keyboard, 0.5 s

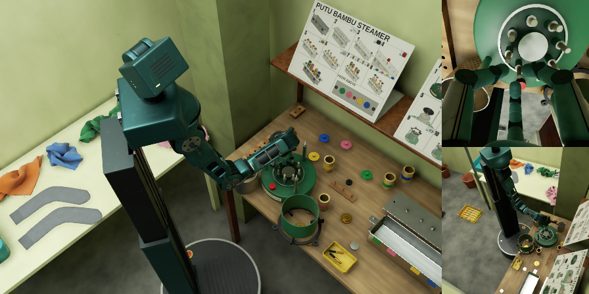R 87 1499 1051, 0 100 0, 40 0 -92, 22, tips 0 -19 152, 17 10 152, -17 10 152. Base. Camera 1648, -8 79 61, 99 11 0

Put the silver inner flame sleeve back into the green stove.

> d14 f2 w120 e28
